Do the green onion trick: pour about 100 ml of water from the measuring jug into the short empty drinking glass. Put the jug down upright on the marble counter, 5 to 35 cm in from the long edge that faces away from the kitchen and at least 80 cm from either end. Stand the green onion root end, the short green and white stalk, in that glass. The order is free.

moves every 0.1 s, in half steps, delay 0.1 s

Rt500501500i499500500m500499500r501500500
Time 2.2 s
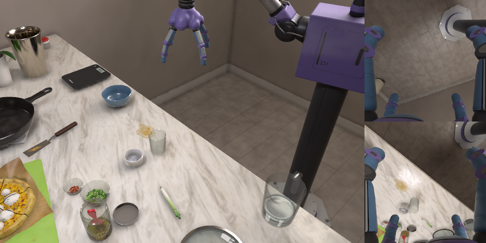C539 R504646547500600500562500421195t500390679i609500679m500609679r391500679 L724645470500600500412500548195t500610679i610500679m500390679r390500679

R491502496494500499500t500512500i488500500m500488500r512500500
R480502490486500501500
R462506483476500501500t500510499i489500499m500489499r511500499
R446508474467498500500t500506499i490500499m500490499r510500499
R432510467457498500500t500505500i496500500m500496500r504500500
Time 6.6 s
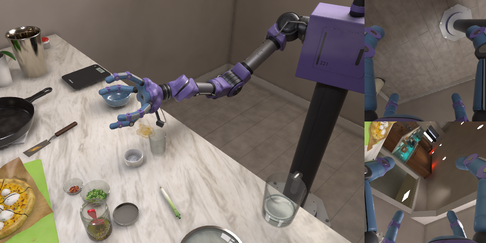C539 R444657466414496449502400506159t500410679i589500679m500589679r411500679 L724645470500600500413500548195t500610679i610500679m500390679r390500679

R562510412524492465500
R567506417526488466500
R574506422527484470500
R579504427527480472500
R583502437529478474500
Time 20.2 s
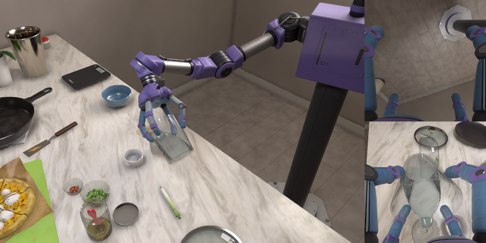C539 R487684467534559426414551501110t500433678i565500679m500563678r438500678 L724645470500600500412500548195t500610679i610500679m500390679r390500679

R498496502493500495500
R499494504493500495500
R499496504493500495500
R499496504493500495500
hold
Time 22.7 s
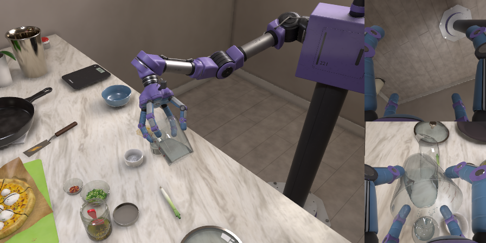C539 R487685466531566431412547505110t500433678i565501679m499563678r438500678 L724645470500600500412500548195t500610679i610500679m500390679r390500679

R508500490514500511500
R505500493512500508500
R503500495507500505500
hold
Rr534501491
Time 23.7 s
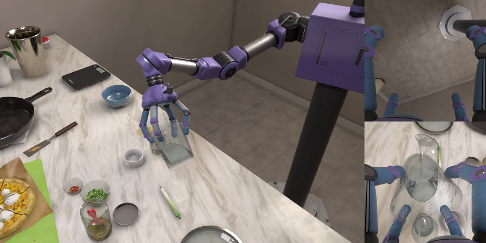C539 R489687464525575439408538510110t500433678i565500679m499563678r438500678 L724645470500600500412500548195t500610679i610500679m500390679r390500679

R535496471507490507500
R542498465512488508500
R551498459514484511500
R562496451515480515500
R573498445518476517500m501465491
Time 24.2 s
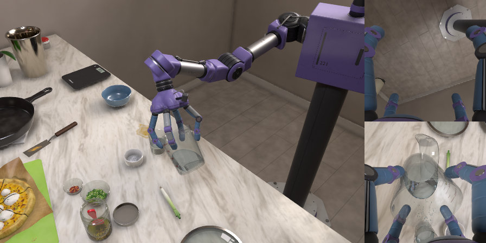C539 R500687456524583450404529502110t500433678i565500679m499563678r438500678 L724645470500600500413500548195t500610679i610500679m500390679r390500679

R582496439518474519500
R590496437519474523500
R593494437519474525500
R594494439517474525500
R594496441515472526500
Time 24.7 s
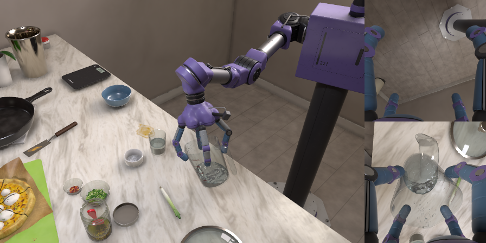C539 R523687441515594471402510482111t500433678i565500679m500563678r438500678 L724645470500600500412500548195t500610679i610500679m500390679r390500679

R597496444513472526500
R599498446513474526500
R598502448511474526500
R594504451509476525500
R587508456507478523500
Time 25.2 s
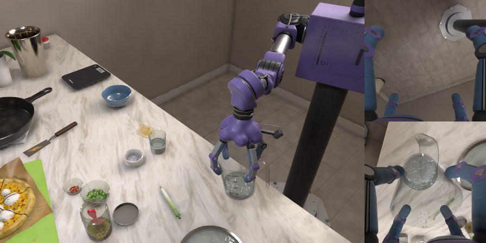C539 R548687427496599484410489458111t500433678i565500679m500563678r438500678 L724645470500600500412500548195t500610679i610500679m500390679r390500679

R576510462506480521500
R564514471505484517500
R550516476502488512500
R531522484500492508500
R515524491
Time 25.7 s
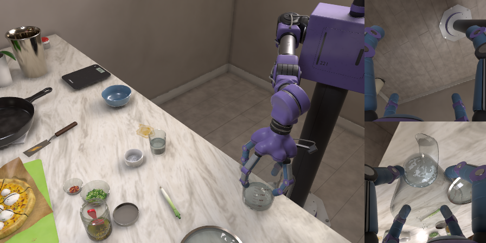C539 R565691419482597487420478444111t500433678i565500679m500563678r438500678 L724645470500600500412500548195t500610679i610500679m500390679r390500679

R503522495500498500500
R500516498t500519497i472499494m500473494r526501494
R500510498500500500500t500506499i490499499m500491499r509500499
Rt500499500i501500500m500501500r499500500
Rt500497500i503500500m500503500r497500500
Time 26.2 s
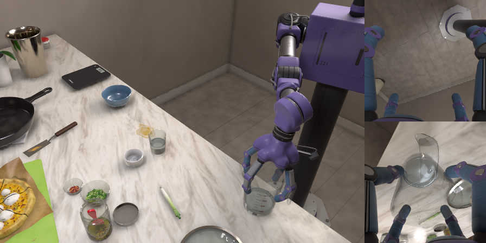C539 R566696418481597487421477443112t500432678i566500679m500564679r438500679 L724645470500600500412500548195t500610679i610500679m500390679r390500679

Rt500495500i504500500m500504500r495500500
Rt500494500i506500500m500508500r490500500
Rt500496500
Rt500500501i503500500m500504500r495500500
Rt500502500
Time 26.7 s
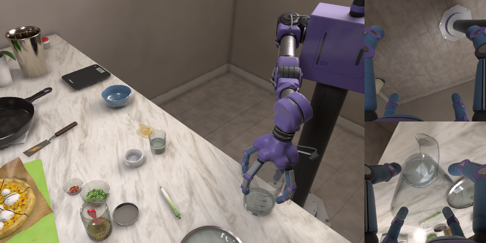C539 R566696418481597487421477443127t500425679i573500679m500572679r428500679 L724645470500600500412500548195t500610679i610500679m500390679r390500679

Rt500502500
hold
hold
hold
hold
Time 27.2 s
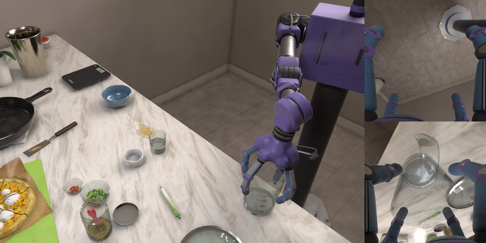C539 R566696418481597486421477443125t500427679i573500679m500573679r427500679 L724645470500600500412500548195t500610679i610500679m500390679r390500679

hold
R500502502
hold
hold
hold
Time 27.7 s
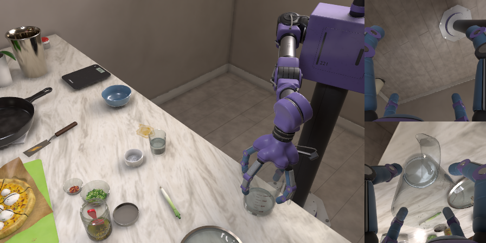C539 R566696418481597487421477443125t500427679i573500679m500573679r427500679 L724645470500600500412500548195t500610679i610500679m500390679r390500679

R502484502t500494500i506500500m500506500r494500500
R505468503
R507448503
R507436505
R502420508497504496500
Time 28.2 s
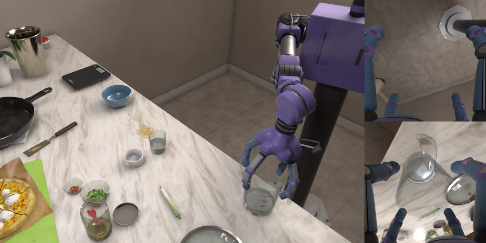C539 R567688419481597486421476443136t500422679i578500679m500578679r422500679 L724645470500600500412500548195t500610679i610500679m500390679r390500679

R490416510495510493500t500506500i494500500m500494500r506500500
R461438508489522484500t500512500i488500500m500488500r512500500
R433468503483530475500t500512500i488500500m500488500r512500500
R417492502478534474500t500512500i488500500m500488500r512500500
R414502501477536474500t500511500i488500500m500488500r512500500
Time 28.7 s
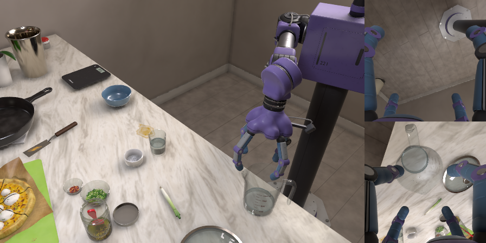C539 R558673420491597479410483460114t500433679i568500679m500567679r433500679 L724645470500600500412500548195t500610679i610500679m500390679r390500679

R414510501477538474500t500512500i488500500m500488500r512500500
R413514501477536476500t500512500i488500500m500488500r512500500
R413520503475536476500t500503499i495500499m500495499r505500499
R415526503475538476500t500510497i484500496m500484496r516500496
R417532504475538476500t500503499i495500499m500496499r504500499
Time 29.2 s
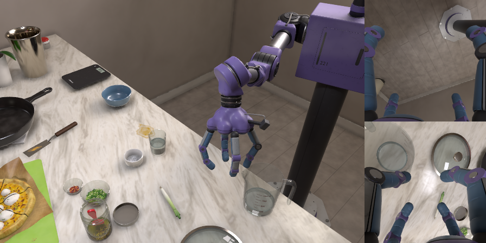C539 R536676419503592460400501495085t500448678i553500678m500552678r448500678 L724645470500600500412500548195t500610679i610500679m500390679r390500679

R417536504475536478500t500511498i487500497m500487497r513500497
R417544504475536478500t500499501i500500501m500500501r500500501
R418548506475538478500t500497502i505500502m500505502r495500502
R420552508475538478500t500494502
R422552507475538478500
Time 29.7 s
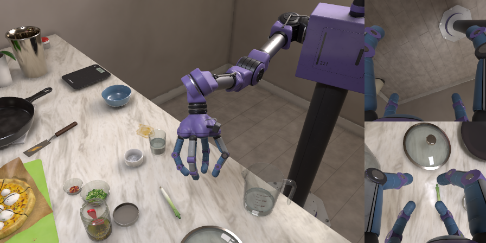C539 R514686419505580441407525526074t500452678i547500678m500546678r454500678 L724645470500600500412500548195t500610679i610500679m500390679r390500679

R422552509475538478500
R427552510476538480500
R434548509478534482500
R446542507483528485500
R458532506486522491500
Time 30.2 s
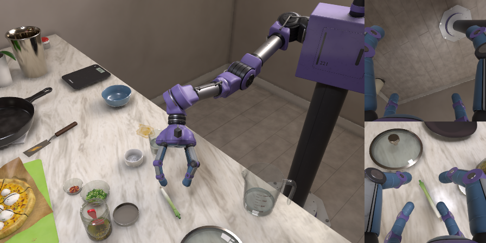C539 R495698421498567426426549547079t500450679i550500679m500550679r450500679 L724645470500600500412500548195t500610679i610500679m500390679r390500679

R470524504491516494500
R484514503495508497500
hold
hold
hold
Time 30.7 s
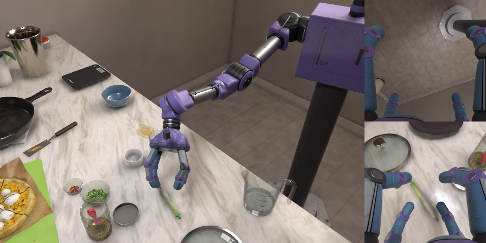C539 R490702421494563423433555550079t500450679i550500679m500550679r450500679 L724645470500600500412500548195t500610679i610500679m500390679r390500679

hold
hold
R501516494
R502532489
R502542487502500500500
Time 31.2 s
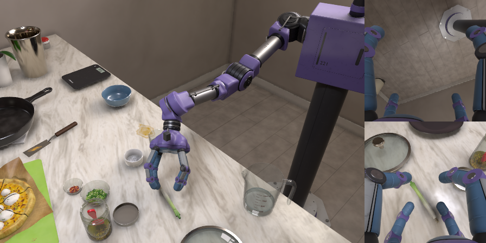C539 R490705421494563423433555550079t500450679i550500679m500550679r450500679 L724645470500600500412500548195t500610679i610500679m500390679r390500679

R500540490
R500532492
R503526495502502500500t500501500i499500500m500499500r501500500
R506512501t500504499i494500499m500495499r506500499
R511504504502500502500t500500501i499500500m499500500r500499500
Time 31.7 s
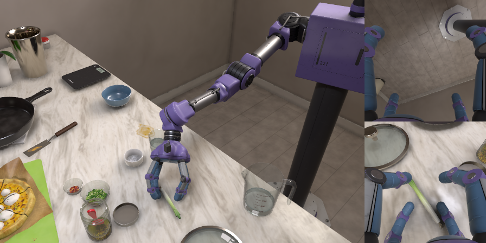C539 R490713419494564424434555551079t500451679i549500679m500549679r451500679 L724645470500600500412500548195t500610679i610500679m500390679r390500679

R514502507504500501500t500503499i495500499m500495499r505500499
R518502507506500499500t500499500i501500500m500501500r499500500
R520502508506500499500t500504499i495500499m500495499r505500499
R522502508506500499500t500502501i499500501m500499501r501500501
R525504511506500499500t500504499i493500499m500493499r507500499
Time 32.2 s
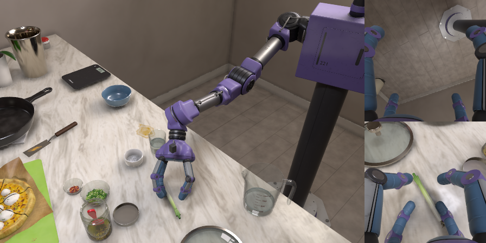C539 R495714421493567426434552554071t500454678i545500678m500545678r455500678 L724645470500600500412500548195t500610679i610500679m500390679r390500679

R525502511506500499500t500502501i499500501m500498501r501500501
R525504513508498498500t500505498i494500498m500494498r506500498
R525502511508498498500t500502501i500500501m500500501r500500501
R524502509506500499500t500503499i495500499m500495499r505500499
R522502508506500499500t500500501i501500501m500501501r499500501
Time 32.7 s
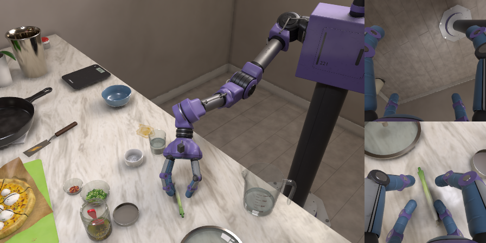C539 R501714424494572431434549557062t500459678i540500678m500541678r460500678 L724645470500600500412500548195t500610679i610500679m500390679r390500679

R518504507t500503499i496500499m500496499r504500499
R511500506504500499500t500498501i502500501m500502501r498500501
R507502505t500499501
R504500501t500499501
hold
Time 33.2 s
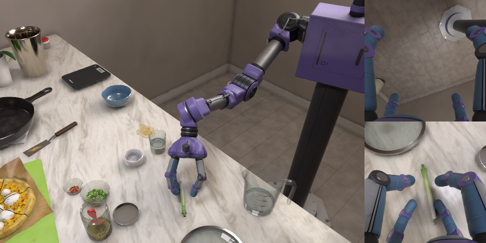C539 R505715426494574433434548558062t500458679i540500679m500540678r460500679 L724645470500600500412500548195t500610679i610500679m500390679r390500679

hold
R500500500
hold
hold
R495500495502498500500t500504499i495500499m500496499r505500499
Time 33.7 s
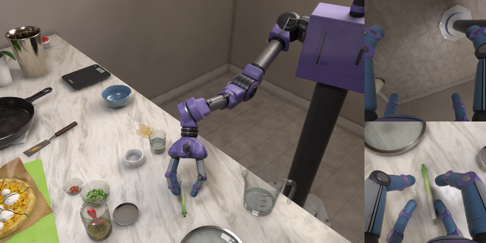C539 R505715426494574433434548558062t500459679i541500679m500541679r459500679 L724645470500600500412500548195t500610679i610500679m500390679r390500679

R491500487504498499500t500505498i494500498m500494498r506500498
R490500482504496499500t500505498i493500498m500493498r507500498
R492500481506496501500t500503499m500496499r504500499
R492502481506496501500t500501502i499500502m500499502r501500502
R494504481506496499500t500507502i499500502m500495502r501500502
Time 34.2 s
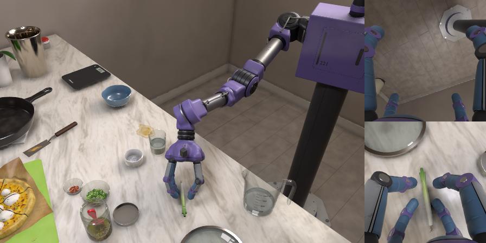C539 R503715422496577436433545558050t500465677i534500677m500534677r466500677 L724645470500600500412500548195t500610679i610500679m500390679r390500679

R495504485504496499500t500502501i498500501m500498501r502500501
R498502488504498501500t500505500i495500500m500496500r505500500
R499504494t500505500i495500500m500495500r505500500
R500504500t500505500i496500500r504500500
R499506504t500505500i495500500m500495500r505500500
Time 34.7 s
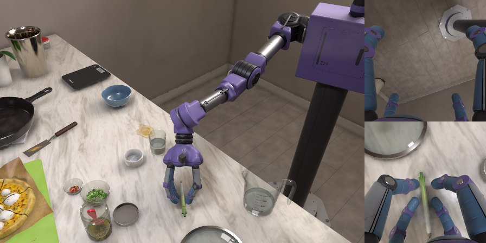C539 R502716419498579438431544558038t500472679i530500679m500529679r470500679 L724645470500600500412500548195t500610679i610500679m500390679r390500679

R499504504t500505500i495500500m500495500r505500500
R501504504t500505500i495500500m500495500r504501500
R501504504t500505500i495500500m500495500r505501500
R501506504t500504500i495500500m500495500r505501500
Rt500505500i495500500m499495500r504501500
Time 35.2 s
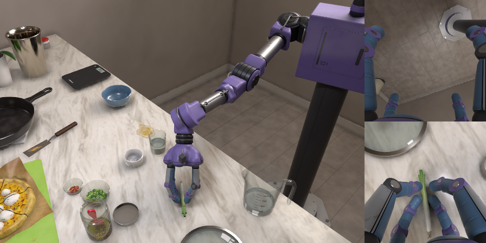C539 R502717420498579438431543558023t500479679i523500679m501522679r477499679 L724645470500600500412500548195t500610679i610500679m500390679r390500679

R500506502i495500500m499495500r504501500
R498506502t500501499i498500499m499499499r501501500
Rt500503498i495500497m499495497r505501498
Rt500504497i494500496m499494496r506502496
Rt500504498m499494497r506502497
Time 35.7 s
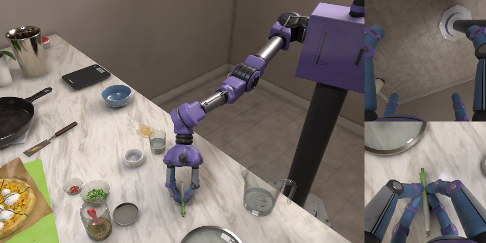C539 R502718421498579438431544558013t500484678i517500677m501517678r482498678 L724645470500600500412500548195t500610679i610500679m500390679r390500679

R502498502
R503492505500498500500
R506490509
R508494519500496500500
R512498530500494500500
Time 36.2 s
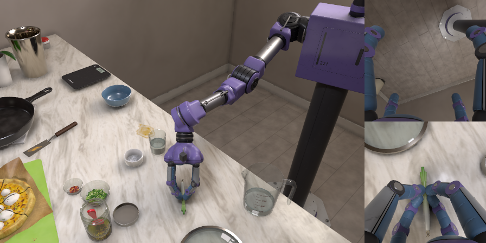C539 R503717422498579439431543558009t500487676i513500675m502516677r484497677 L724645470500600500412500548195t500610679i610500679m500390679r390500679

R516500542500492500500
R520500549500490498500
R524502558500488498500
R527502564500486498500
R528502570500484500500
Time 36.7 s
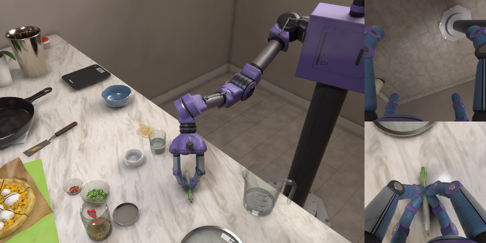C539 R508717435503579438426543552009t500487676i513500675m502516677r484497677 L724645470500600500412500548195t500610679i610500679m500390679r390500679

R530500568500484498500
R527500564502486498500
R524500558502488498500
R520502551502488498500
R517502544502490498500
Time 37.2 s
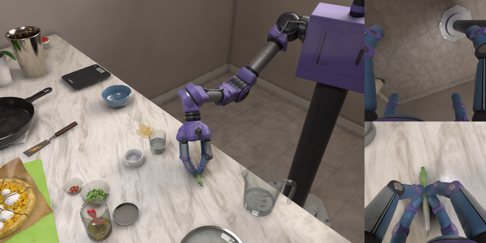C539 R516717453510579439420543543009t500487676i513500675m502516677r484497677 L724645470500600500412500548195t500610679i610500679m500390679r390500679

R513502534500492498500
R511502524500494498500
R505502513t500497501i503500501m498500499r500503499
R501500504t500491502i509500502m498506501r494503501
Rt500487503i513500504m498510502r490502502
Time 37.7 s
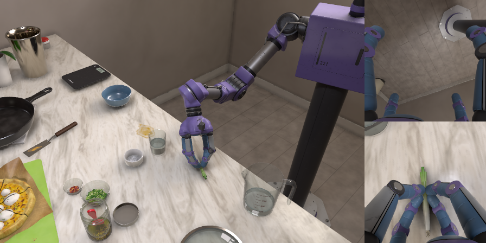C539 R518718459513578439419543539011t500485677i514500676m502517677r483498677 L724645470500600500412500548195t500610679i610500679m500390679r390500679

Ri511500503m498510502r491502502
hold
Rt500498500r495500501
Rm499504501r495500501
R500500500t500497500i503500500m499507501r492500501
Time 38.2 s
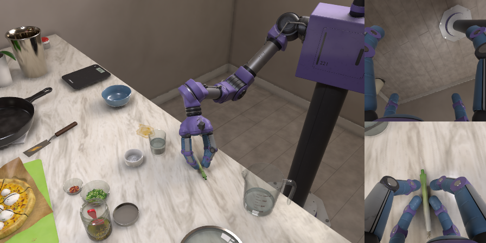C539 R518717459514578440419544538031t500473679i527500679m501525678r475500678 L724645470500600500412500548195t500610679i610500679m500390679r390500679

R500488500502500500500t500497500m499508502r492501502
R499478496506500501500m499508502r492501502
R502480489517498503500m500503501r498500501
R505490483528500507500m500499500r502500500
R506496476536500509500m500497499r503500499
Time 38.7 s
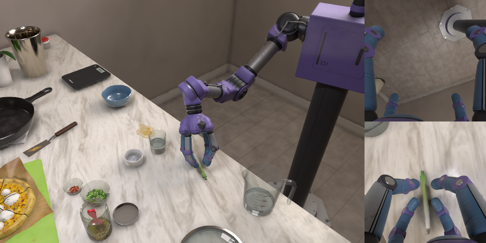C539 R519714458513583446418539541042t500470679i529500679m500533680r467500680 L724645470500600500412500548195t500610679i610500679m500390679r390500679

R505498473543500510500
R505498473545500509500
R505500473545500509500
R505500475541500510500
R506498478537500511500
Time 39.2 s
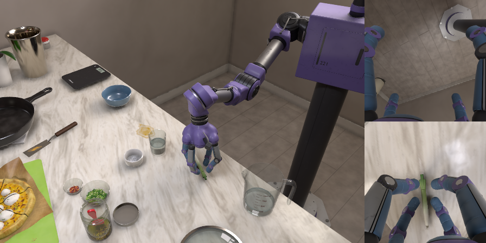C539 R519715453506598481415515551040t500470679i530500679m500530679r470500679 L724645470500600500413500548195t500610679i610500679m500390679r390500679

R505500485528502509500
R504500489520502506500
R501500494
hold
R500500500500500502500
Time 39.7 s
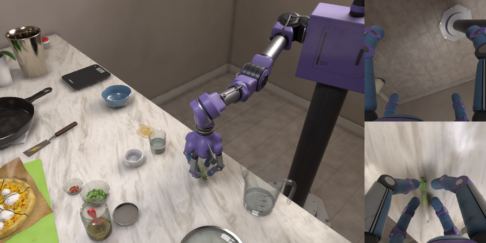C539 R520714450501600500415501553040t500470679i530500679m500530679r470500679 L724645470500600500412500548195t500610679i610500679m500390679r390500679

hold
R500500500
R498500502500498500500
R499504504500492500500
R502510508500486500500
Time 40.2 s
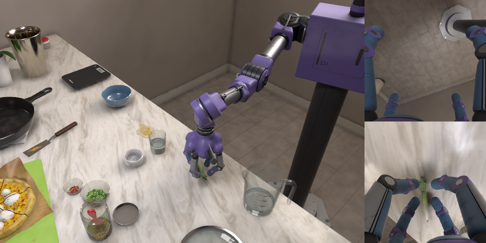C539 R520714450500600500415500552040t500470679i530500679m500530679r470500679 L724645470500600500412500548195t500610679i610500679m500390679r390500679

R504516507500488500500
R501518506500490500500
R500518502
R500516502
R500510500
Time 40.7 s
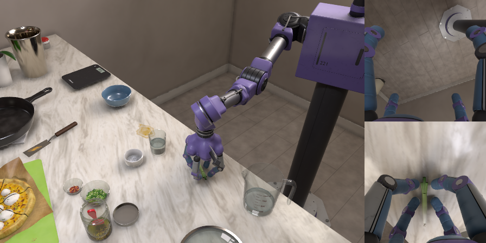C539 R521719452500600500410500545040t500470679i530500679m500530679r470500679 L724645470500600500412500548195t500610679i610500679m500390679r390500679

hold
R500502500
Rt500505500i495500500m501495500r505500500
hold
Rt500505500i495500500m500495500r505500500
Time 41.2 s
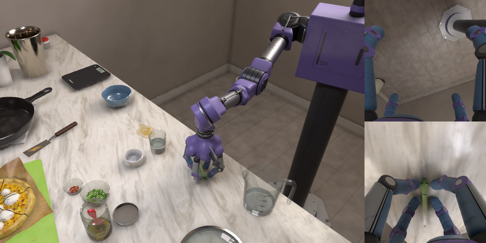C539 R521719452500600500411500545035t500473679i528500679m500528679r472500679 L724645470500600500412500548195t500610679i610500679m500390679r390500679

Rt500505500i494500500m500495500r505500500
Rt500505500i495500500m500495500r505500500
Rt500505500i494500500m500495500r505500500
Rt500505500i494500500m500494500r505500500
Rt500501500i499500500m500494500r505500500
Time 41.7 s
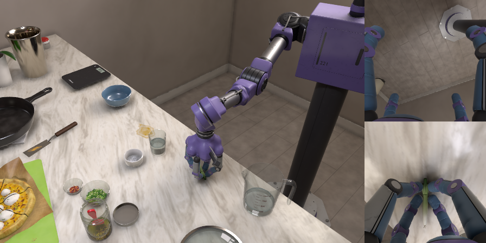C539 R521719452500600500411500545021t500480679i520500679m500521679r479500679 L724645470500600500412500548195t500610679i610500679m500390679r390500679

Rm500494499r506500499
Rt500502499i496499498m500498499r502500499
Rt500506497i491500496m499495497r505500497
Rt500508497i489500495m499493496r507501496
Ri491499496m499492496
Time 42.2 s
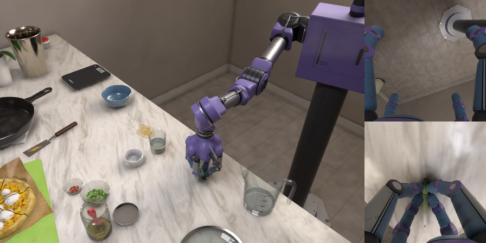C539 R521719452500600500411500545016t500482679i518501679m501518679r482499679 L724645470500600500412500548195t500610679i610500679m500390679r390500679

R500496500i494498497
R500490500m499492496
R500480500i493498497r505501497
R500474500t500504497i492498496r505501497
R500470500t500505497i490498495m499494497r506501497
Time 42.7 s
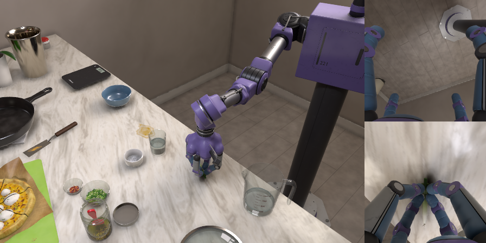C539 R521716452500600500411500545009t500485678i516502678m501514677r485499677 L724645470500600500412500548195t500610679i610500679m500390679r390500679

R500472500t500506497m499492496r508501496
R500474500t500506497i489498494m499491495r509502495
R500478500
R500486500
hold
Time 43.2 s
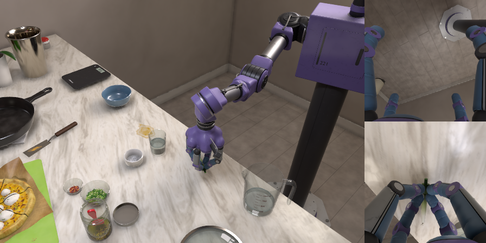C539 R521709452500600500411500545008t500485678i515503678m501513677r486497677 L724645470500600500412500548195t500610679i610500679m500390679r390500679

hold
R492494500495500497500
R484484501489500496500
R472476502483500495500
R465470501476500494500
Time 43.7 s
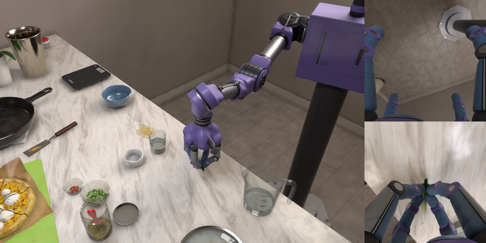C539 R518707452502600494411504545008t500486678i515503678m501513677r486497677 L724645470500600500412500548195t500610679i610500679m500390679r390500679

R453460501472502491500
R445452501467502488500
R442440503461500487500
R441438512456500486500
R445440521456502484500
